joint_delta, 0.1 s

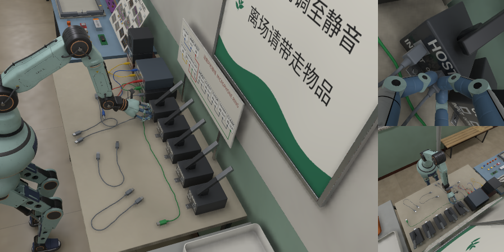R joints -3 43 116 4 -46 59, 615 17 48, 86 -1 -51, 24 -87 42, 6, tips 0 -14 145, 2 2 140, -13 9 146. Torso joints 258. Base. Camera 128 -1348 1358, 34 64 -69, 93 -36 13

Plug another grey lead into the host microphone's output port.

R498476541498482502504t500497500i503501500m497500500 B500500500
